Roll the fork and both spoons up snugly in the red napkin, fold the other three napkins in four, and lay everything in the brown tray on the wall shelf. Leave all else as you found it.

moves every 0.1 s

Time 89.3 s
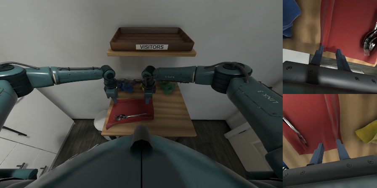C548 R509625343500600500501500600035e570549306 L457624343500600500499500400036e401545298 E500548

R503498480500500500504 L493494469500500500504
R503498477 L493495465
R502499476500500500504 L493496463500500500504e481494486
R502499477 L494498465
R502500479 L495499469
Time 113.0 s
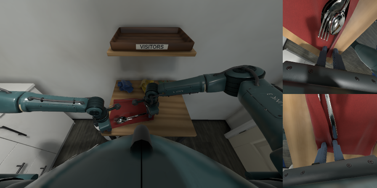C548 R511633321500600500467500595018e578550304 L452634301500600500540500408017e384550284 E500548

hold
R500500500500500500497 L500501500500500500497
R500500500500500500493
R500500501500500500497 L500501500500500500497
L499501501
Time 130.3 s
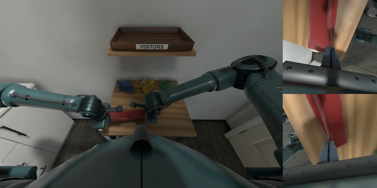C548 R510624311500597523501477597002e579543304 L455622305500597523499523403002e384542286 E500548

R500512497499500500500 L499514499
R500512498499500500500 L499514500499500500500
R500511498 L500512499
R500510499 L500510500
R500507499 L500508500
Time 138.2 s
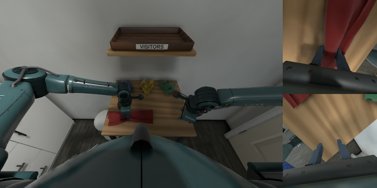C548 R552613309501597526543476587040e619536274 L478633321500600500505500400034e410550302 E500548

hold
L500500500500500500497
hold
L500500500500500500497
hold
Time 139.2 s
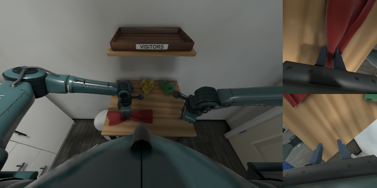C548 R552613309501597526543476587040e619536274 L478633321500600500505500400019e410550303 E500548

hold
L500500500500500500497
hold
L500500500500500500497
hold
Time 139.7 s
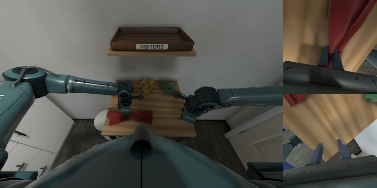C548 R552613309501597526543476587040e619536274 L478633321500600500505500400011e410550303 E500548

L500501500500500500497
hold
hold
hold
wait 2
L500498499e501496501
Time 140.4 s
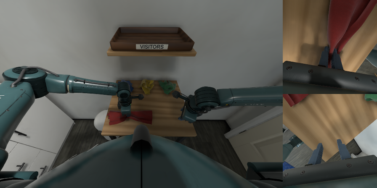C548 R552613309501597526543476587040e619536274 L478633321500600500505500400010e410550303 E500548

L500494499e500494501
L500491500e498494500
L500490500e498494500
L500490500
L500489500
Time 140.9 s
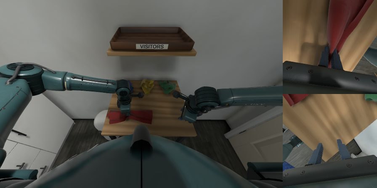C548 R552613309501597526543477587040e619536274 L478629321500600500505500400009e410546303 E500548

L501488501502500500500
L501488501505500500500
L501488502510500500500
L501488502514501500500
L502489502515501501500
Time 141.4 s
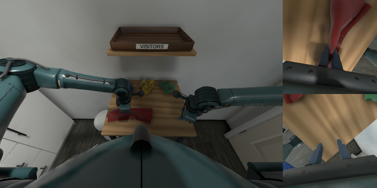C548 R552613309501597526543477587040e619536274 L479622322500599513505513401009e408543302 E500548

L502489502515500501500
L502491502513500500500
L501493501510501500500
L500496501506501500500
hold
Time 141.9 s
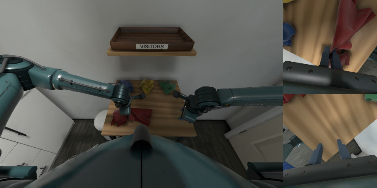C548 R552613309501597526543476587040e619536274 L480618323501594534504534406007e408541302 E500548

hold
hold
hold
L500502503497500500500
L499504506495500500500
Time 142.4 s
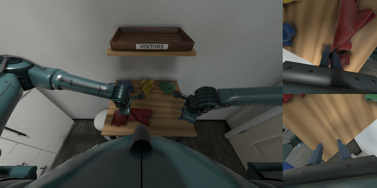C548 R552613309501597526543476587040e619536274 L480618323501595533504533406007e408541302 E500548

L499506509493500500500
L499507509492500500500e502499501
L499508509491500500500
L499508509491500500500
L499509508491500500500
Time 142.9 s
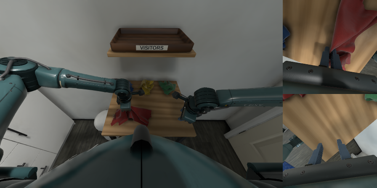C548 R552614309501597526543476587040e619537274 L479623328500598518504518402007e409543303 E500548

L500510507490500500500
L500512507488500500500
L499513507487500500500
L499513506488500499500
L499513505489500500500
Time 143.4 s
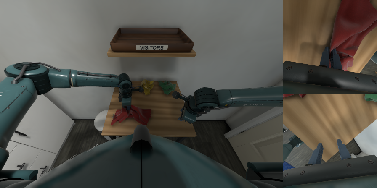C548 R552614309501597526543476587040e619537274 L479629331500600497504497400007e414548304 E500548

L499511505491500500500
L500508504493500500500
hold
L500501500499500500500
hold
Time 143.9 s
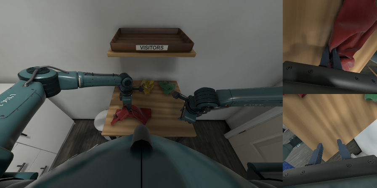C548 R552614309501597526543476587040e619537274 L478633333500599486504486401007e417551305 E500548

L500500500
hold
L500500500500500500505
hold
hold
hold
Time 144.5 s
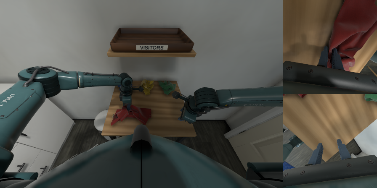C548 R552614309501597526543476587040e619537274 L479633333500599486504486401012e417551305 E500548

L500500500500500500512
L500499501
hold
hold
L500500500500500500512
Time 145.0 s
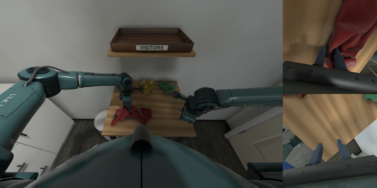C548 R552614309501597526543476587040e619537274 L478633333500599486504486401028e417551305 E500548

hold
L500497500501500500505
L500491501502500500500
L499483503503500500500
L498476504505500500500e492483500
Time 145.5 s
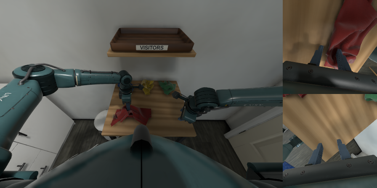C548 R552614309501597526543477587040e619537274 L478628334500599489504489401038e416549305 E500548

L497472503507500500500e489478499
L496474502508500500500
L494478501508500500500
L487485498507500500500
L478490494507500500500
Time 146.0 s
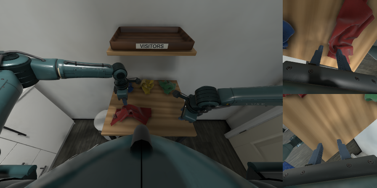C548 R552613309500597526543477587040e619536274 L474615334500600504504504400038e409539303 E500548

L469493490507500500500
L462493487506500500497
L458495485506500500497
L461496487506500500500e466493473
L468496489505500500500
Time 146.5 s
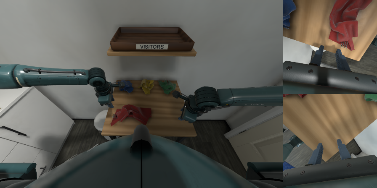C548 R552614309501597526543476587040e619537274 L454613328501599516504516401035e390537290 E500548

L477497492
L488500495501500501500
L497500499
hold
hold
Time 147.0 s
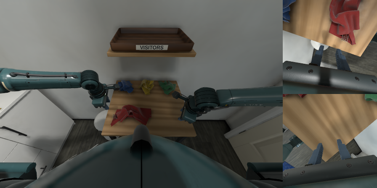C548 R552614309501597526543477587040e619537274 L450613326500598517503517402035e384536286 E500548

R489502500498496499497 L501501498499501500500
R477505499496491499500 L502503496498502500497
R469507499495487498500 L503504494497502500500
R466507499495486498495e469500532 L504504493497502500500
R464507499495485497500e465500533 L505504491497503500500
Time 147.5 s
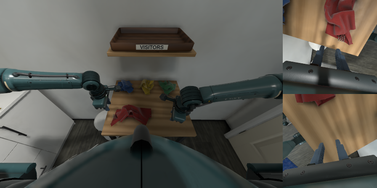C548 R539616309500598519525482595032e610536286 L451614323500599514500514401032e385536286 E500548

R464507499494485497500e465500530 L505505491497503500500
R465508499494486498500 L505505492497503501500
R466509499495487498496 L505506492496504501497
R468510499495487499500 L506506492496504498500
R470511499496487500500 L508507491497504496500
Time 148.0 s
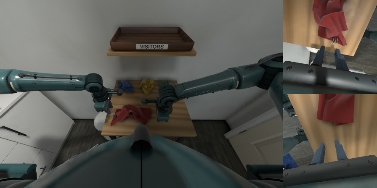C548 R521621309500600508500492600028e592538299 L454616319502600507494507400029e387537288 E500548

R470512499496488500500 L509507491497504495500
R471513499496488500497 L511508490497504494500
R472513500496489500500 L510508491497504494500
R475512500496490500500 L510507491497504495497
R480510500497492499500 L508506493498503496500
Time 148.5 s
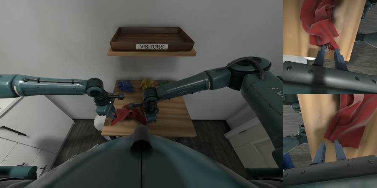C548 R507627309500600501480499598025e577544305 L459621314511599501487503401026e386541288 E500548

R485508500498494500500 L507504495498503497500
R492505500 L504502497499502498500
R497501500500499500500
R500499500 L500500500
hold
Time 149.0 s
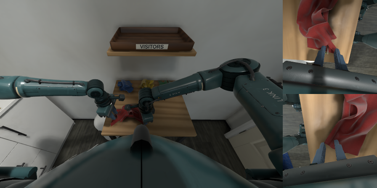C548 R504629308500600500476500597025e572546306 L461621313514599500485502401026e386542288 E500548

R501501500
R501504500
R501507500
R501509500
R501509499
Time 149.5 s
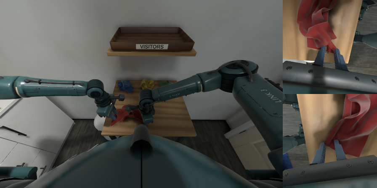C548 R504632309500600500476500597025e573547306 L461621313514599500485502401026e386542288 E500548

R501507499
R500505500500500500497
R500503500500500500508e497497501
R500502500e498497501
Le501497501
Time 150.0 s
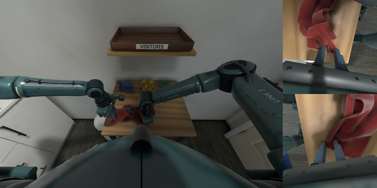C548 R504633309500600500476500597022e572547306 L461621313514599500485502401026e386542288 E500548

hold
R500502500500500500497
hold
hold
hold
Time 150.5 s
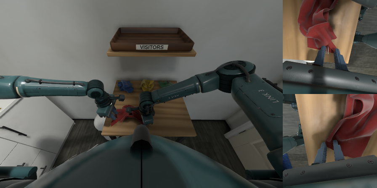C548 R504634308500600500476500597019e572547306 L461622313514599500485502401026e387541288 E500548

R500502501500500500497
hold
R500502501500500500496
hold
R500502502500500500496
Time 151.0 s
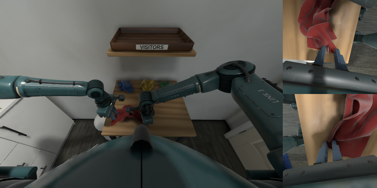C548 R504634309500600500476500597009e571548306 L461622313514599500485502401026e387541288 E500548

hold
R500501502500500500497
hold
R500501501500500500505
R500501501500500500497
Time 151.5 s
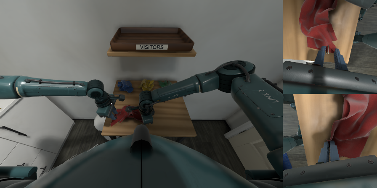C548 R504634309500600500476500597005e571548306 L461622313514599500485502401026e387541288 E500548

R500501501500500500497
hold
hold
hold
R500501501500500500504
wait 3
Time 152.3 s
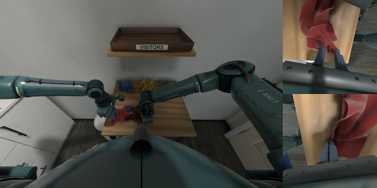C548 R504634310500600500476500597001e571548306 L461622313514599500485502401026e387541288 E500548

R502496501 L502502500500500502500
R503491501 L504503499500501504497
R504487502 L506504499500501505500
R505486503 L507504499500501505500
R506487503500501500500 L507504498500501504500
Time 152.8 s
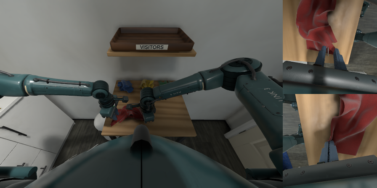C548 R506629310500600500476500597001e574545306 L463623313507600500483501401023e391542292 E500548

R507489503500503500500 L507505498500501503500
R509490505500505500500 L507506499500501503500
R510490505500507500500 L508507499500501503500
R511492505500508500500 L508506499500501502500
R510493505500507500500 L507506498500501502500
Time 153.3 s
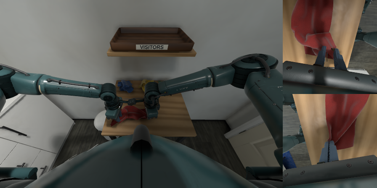C548 R510624312500600500485500599001e579541304 L467626312502600500482500402023e397543296 E500548

R509494505500506500500 L505505498500500502500
R507495503500505500500 L504504499500500502500
R504497501
hold
hold
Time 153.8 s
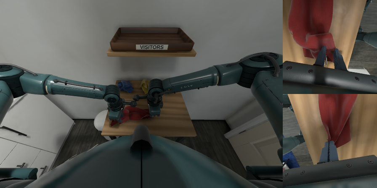C548 R513622314500600500492500600001e582540303 L469628311500600500481500402023e400544298 E500548

hold
L499501498500505500500
L499502495500510500497
L498504493500514500500
L498504493500515499500
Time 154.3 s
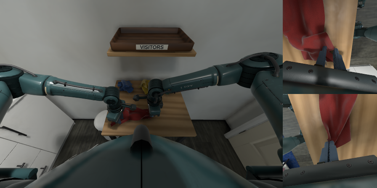C548 R513622314500600500492500600001e582540303 L468629309500600500467500406020e400544298 E500548

L498504494500512499500e500497500
L499505495500509500500e501498501
L500506497
L500507498
L500507499500500500500
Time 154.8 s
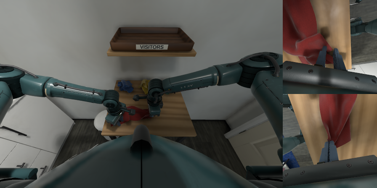C548 R513622314500600500492500600001e582540303 L468632307500600500457500410020e400545298 E500548

L500506500
L500504500
hold
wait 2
L500501500
L500503500
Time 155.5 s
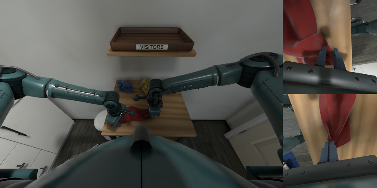C548 R513622314500600500492500600001e582540303 L468633307500600500457500410020e400546298 E500548

L500504500
L500503500
hold
L500502500500500500496
hold
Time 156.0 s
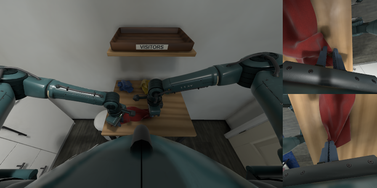C548 R513622314500600500492500600001e582540303 L468634308500600500456500410016e400546298 E500548

hold
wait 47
L500501500499500500495
hold
hold
L500501500500500500497
